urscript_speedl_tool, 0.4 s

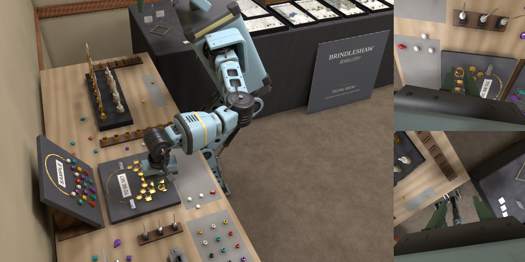R -275 736 1713, -1 100 0, -3 0 100, 61. L -106 935 721, 0 100 0, -97 0 -25, 22. Base. Camera 1033, 1 68 73, 100 -2 0

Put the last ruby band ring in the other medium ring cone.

speedl(in_tool([0.000, 0.000, 0.000, 0.00, 0.00, 0.00]), a=5) # right
rq_move(113) # right
speedl(in_tool([-0.217, 0.045, -0.087, -0.01, 0.00, 0.56]), a=5) # left
rq_move(255) # left
set_base([0.000, 0.000, 0.000])
